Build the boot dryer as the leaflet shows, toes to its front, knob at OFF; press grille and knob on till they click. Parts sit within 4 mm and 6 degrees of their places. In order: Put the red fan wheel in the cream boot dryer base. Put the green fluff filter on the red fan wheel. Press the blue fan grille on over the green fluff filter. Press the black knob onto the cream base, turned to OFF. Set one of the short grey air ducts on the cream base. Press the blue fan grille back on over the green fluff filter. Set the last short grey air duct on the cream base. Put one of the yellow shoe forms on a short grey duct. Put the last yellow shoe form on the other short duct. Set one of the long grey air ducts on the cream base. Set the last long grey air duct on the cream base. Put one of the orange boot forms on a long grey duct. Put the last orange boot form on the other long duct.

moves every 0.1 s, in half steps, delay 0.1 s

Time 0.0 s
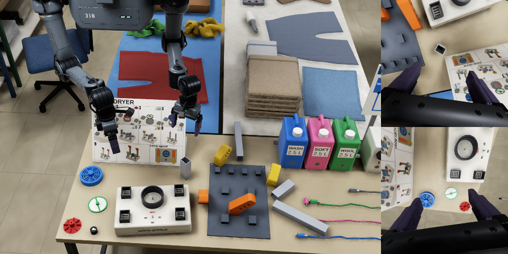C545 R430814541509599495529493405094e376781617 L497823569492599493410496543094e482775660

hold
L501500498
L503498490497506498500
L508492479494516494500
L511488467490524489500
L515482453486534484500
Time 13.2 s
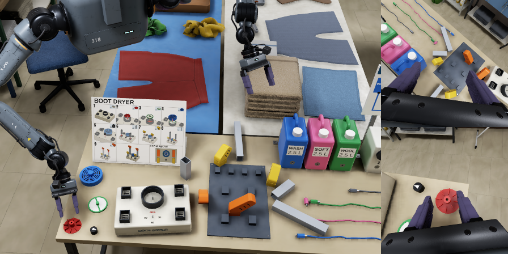C545 R385873499519577439404501471050e312771560 L572780583532579448415500448094e554714693

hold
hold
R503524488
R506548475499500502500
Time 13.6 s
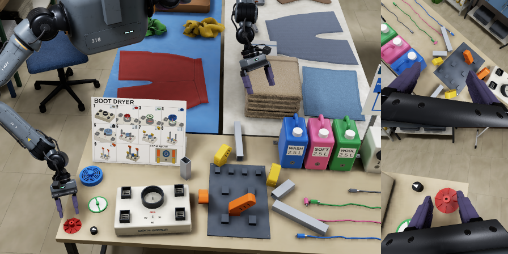C545 R384874499519577439404501471050e312771560 L571780583532579448415500448094e554714693

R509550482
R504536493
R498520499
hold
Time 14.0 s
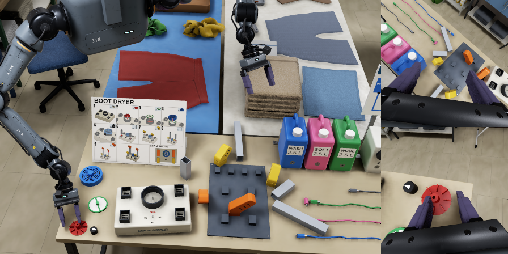C545 R385883496519577439404500471050e318778560 L571780583532579448415500447094e554714693

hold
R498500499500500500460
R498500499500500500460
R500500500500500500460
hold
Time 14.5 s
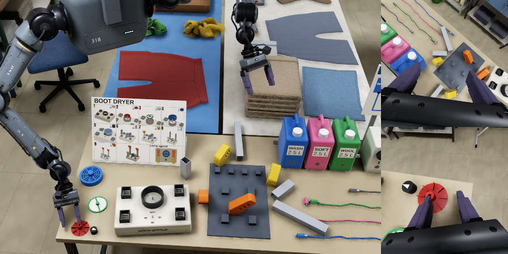C545 R385884496519577439404500471050e319778560 L571780583532579448415500448094e554714693

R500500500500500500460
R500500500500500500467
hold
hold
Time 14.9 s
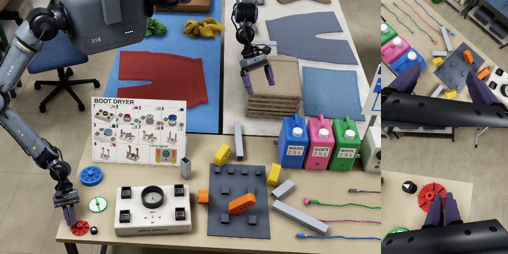C545 R385884496519577439404500471004e319778560 L571780583532579448415500448094e554714693

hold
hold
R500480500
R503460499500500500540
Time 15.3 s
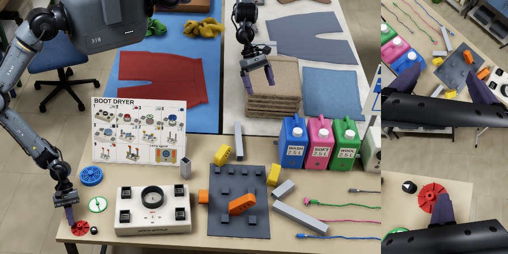C545 R385883496519577439404500471000e319778560 L572780583532579448415500448094e554714693

R515456502502500501540
R530462504502500501540
R536474506500500500540
R527486505500500500540
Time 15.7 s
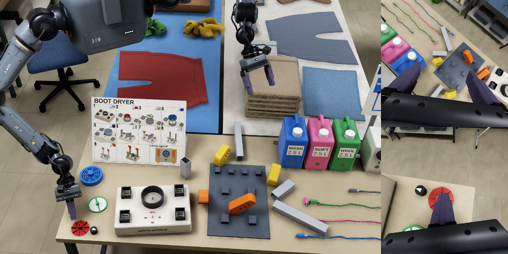C545 R390874496518577439404500471002e316774559 L572780583532579448415500448094e554714693

R516494505500500500540
R504498500500500500527
hold
hold
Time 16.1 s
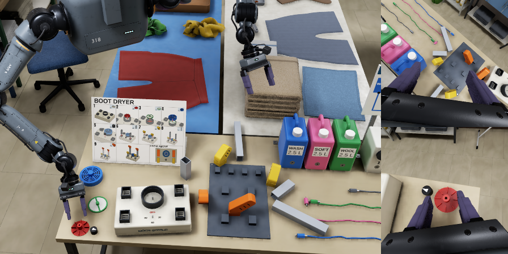C545 R393873497518577439404500471050e317775559 L571780583532579448415500448094e554714693

hold
hold
R503516490
R507532481
R507536481499500497500
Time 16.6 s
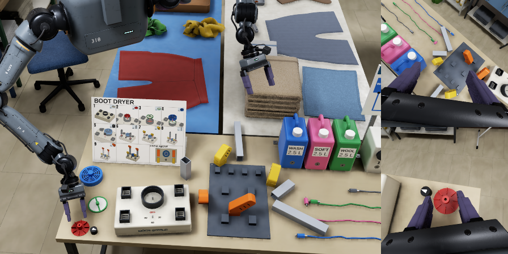C545 R393876495518577439404500471050e318776559 L571780583532579448415500448094e554714693

R504534486
R501530494
R501522498
R500512500
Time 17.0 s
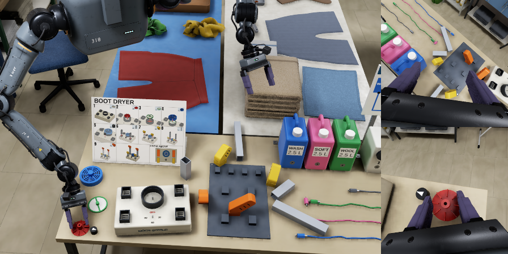C545 R394883493519577439404501471050e324781559 L572780583532579448415500448094e554714693

hold
R500500500
R500500500500500500460
R500500500500500500460
R500500500499500502460
hold
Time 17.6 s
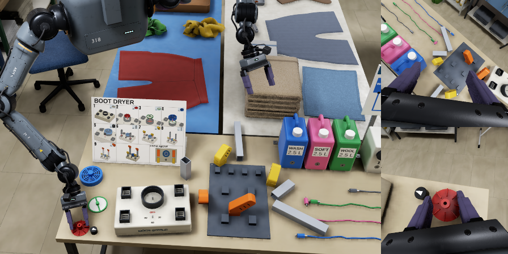C545 R394884493519577439404501471050e324781559 L571780583532579448415500448094e554714693

R500500500500500500460
R500500500500500500469
hold
hold
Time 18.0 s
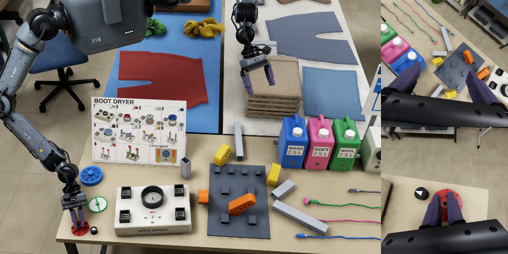C545 R394884493519577438404500471016e324781559 L571780583532579448415500448094e554714693

hold
hold
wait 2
R502468501
R506434501
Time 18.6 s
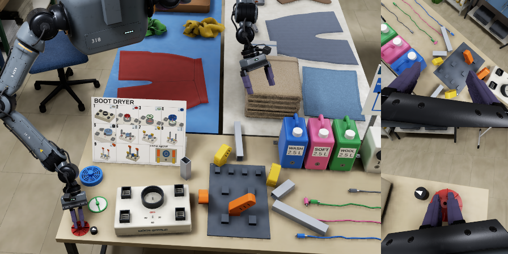C545 R394881493519577439404500471016e323780559 L572780583532579448415500448094e554714693

R515414502500496500500
R531408510501490498500
R553414516500490500500
R571428522500490500500
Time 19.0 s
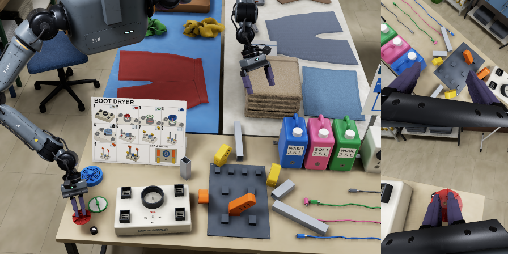C545 R399864495522577440406500466016e317773557 L571780583532579448415500448094e554714693

R588450528500490500500
R596470530500490500500
R602482532500490500500
R604490533500490500500
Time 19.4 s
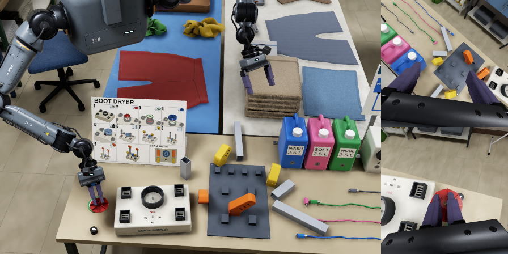C545 R419854501526577441409500459016e322775554 L571780583532579448415500447094e554714693

R602496532500490500500
R601498534500490500500
R601500534500488500500
R601502534501490498500
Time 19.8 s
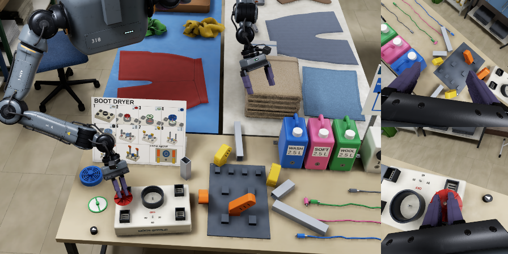C545 R444853510531577444413500451016e341785552 L571780583532579448415500447094e554714693

R600502533501490498500
R593506531500490500500
R568514523500492500500
R542520516
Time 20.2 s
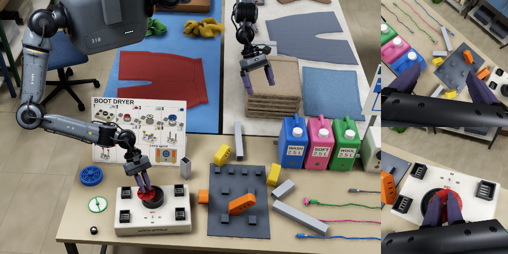C545 R462854516535577446416500446016e354788551 L572780583532579448415500447094e554714693

R516514508500498500500
R504504500
Re499504506
hold
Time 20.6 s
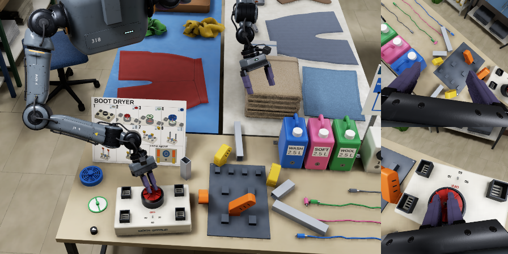C545 R466857517536577447417500445016e360789551 L571780583532579448415500448094e554714693

hold
R501506503
R501514503497500501500
R501522503
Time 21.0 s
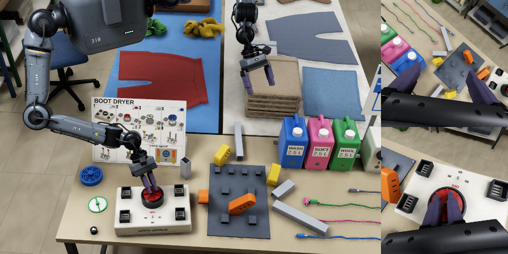C545 R466858517536577446417500445016e360790552 L571780583532579448415500448094e554714693

R500528500
R498528499
R498524499
R500516500
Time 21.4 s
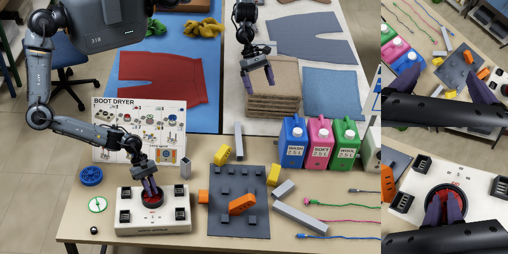C545 R466863517535576446417499445016e362790552 L571780583532579448415500448094e554714693

hold
hold
hold
R500512500
R500524500
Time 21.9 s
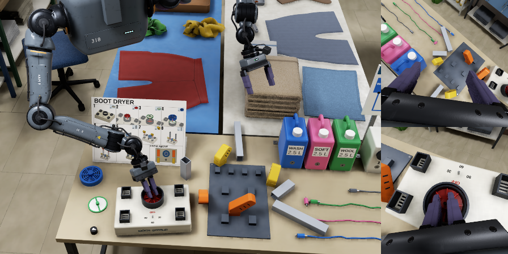C545 R466865517536576446417499445016e362790553 L571780583532579448415500448094e554714693

R499518502
hold
hold
R500502500500500500510
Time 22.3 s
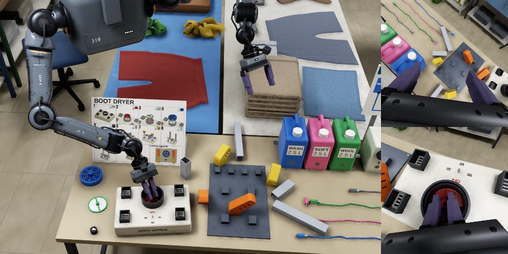C545 R466867517536576446417499445016e363791553 L571780583532579448415500448094e554714693

R500500500500500500514
hold
hold
hold
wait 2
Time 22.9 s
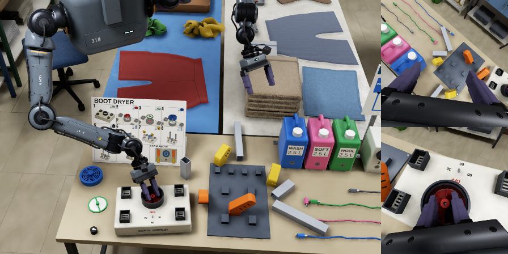C545 R466867517536576446417499445030e363791553 L571780583532579448415500448094e554714693

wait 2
R495474501
R485450502502500501514
R453454504
R421472510500498500500
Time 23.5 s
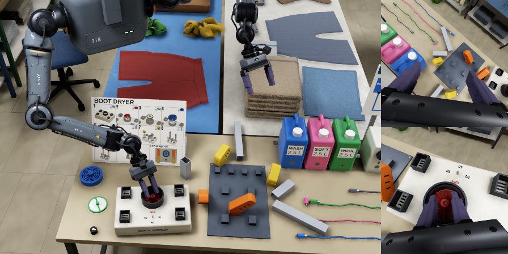C545 R465862518535576446417500445030e360789552 L572780583532579447415500448094e554714693

R405486514500496500500
R403494513502496501500e407474507
R403498513
R402502515502498501500
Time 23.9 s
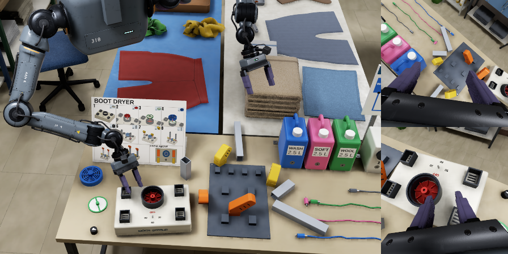C545 R445857520536577447418500443044e340784551 L571780583532579447415500448094e554714693

R403506513
R404510512500498500500
R406520513502498501500
R409530510502498501500
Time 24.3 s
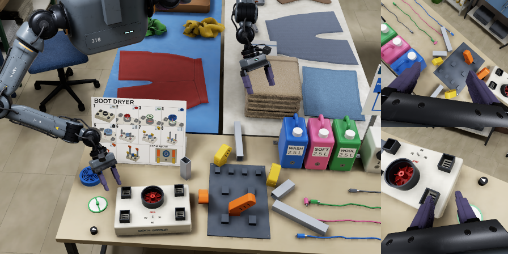C545 R424859523537577448419500442044e323775553 L571780583532579447415500448094e554714693

R425548511
R445564509500498500500
R468560506500498500500
R484546504502498501500
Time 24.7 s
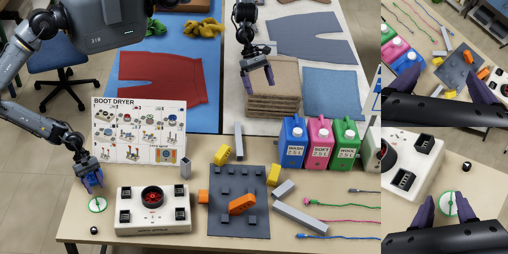C545 R407869525537578450420500440044e315771557 L571780583532579448415500448094e554714693

R493524500
hold
R500502500500500500500
hold
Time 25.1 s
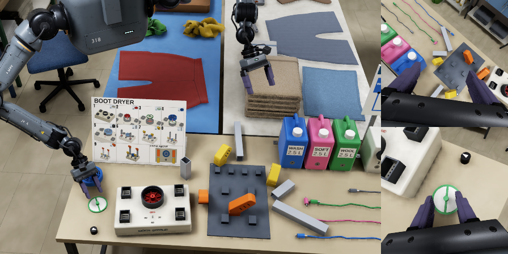C545 R405875526538578451420500440044e316773558 L571780583532579448415500448094e554714693

R501502498
R505514491
R511530486
R514536485498500499500
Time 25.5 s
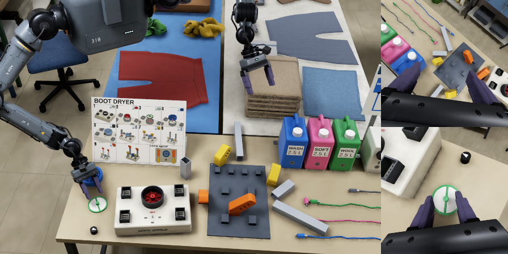C545 R405876525538578451420500440044e317774558 L571780583532579448415500448094e554714693

R510534487
R504530493
R501522498
R500512500
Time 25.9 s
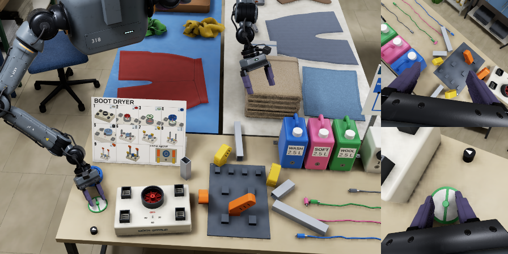C545 R407884522538578450420500440044e322779558 L571780583532579448415500447094e554714693

hold
hold
R500500500500500500460
R500500500500500500460
R500500500500500500460
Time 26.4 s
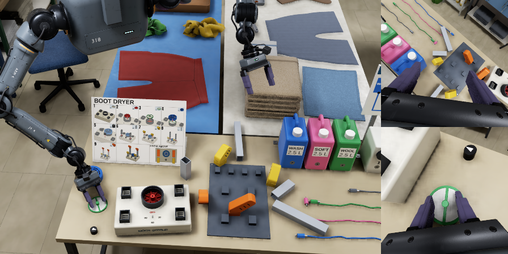C545 R407886522538578450420500440044e323780558 L571780583532579448415500448094e554714693

hold
R499500502500500500471
hold
R500500500
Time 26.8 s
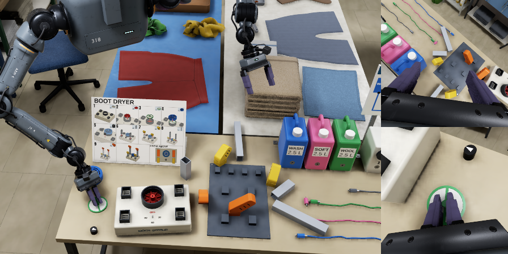C545 R407885522538578450420500440013e323780559 L571780583532579448415500448094e554714693

hold
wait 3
R502470501
R504436500500498500500
R512414496500494500500
